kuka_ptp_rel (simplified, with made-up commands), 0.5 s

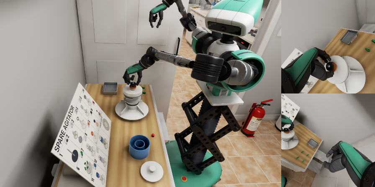R joints 143 78 -92 120 -82 98 -138, 364 -291 464, 0 0 -100, 100 0 0, 7, tips 15 31 124, 15 62 125, 6 44 75, -10 40 66, -21 39 59. L joints 115 32 -111 106 71 -57 64, 510 19 218, 1 2 -100, -94 33 0, 35, tips 15 -22 125, 24 -72 126, 6 -72 125, -10 -40 65, -22 -40 58. Torso joints 321. Base. Camera 570 923 751, -10 -83 -56, -99 8 6

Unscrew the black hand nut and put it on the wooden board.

R: PTP_REL {A1 -0.08, A2 0.09, A3 -0.07, A4 0.14, A5 -0.06, A6 -0.10, A7 0.04}
R: GRIP(7.6)
L: PTP_REL {A1 -11.31, A2 2.63, A3 10.99, A4 -13.31, A5 34.35, A6 2.12, A7 -74.84}
L: GRIP(34.9)
L: SET_little({little_x 1.0, little_y 0.3, little_z 0.7})
SET_torso({t1 0.9})
